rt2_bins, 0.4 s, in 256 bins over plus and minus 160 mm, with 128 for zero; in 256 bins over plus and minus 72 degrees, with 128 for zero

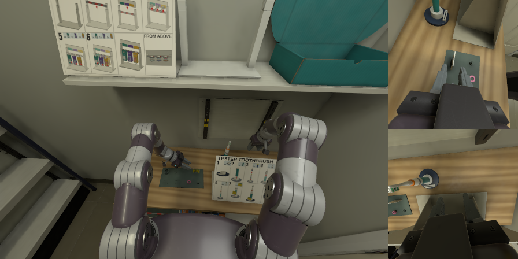R 531 -334 1101, 20 2 -98, 9 -100 0, 46. L 473 66 957, 0 -71 -71, -100 -2 2, 30. Base. Camera 26 4 1739, 71 4 -70, 5 -100 0

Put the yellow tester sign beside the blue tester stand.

0 128 128 128 128 128 128 131 126 120 119 128 127 128 174 128 128 128
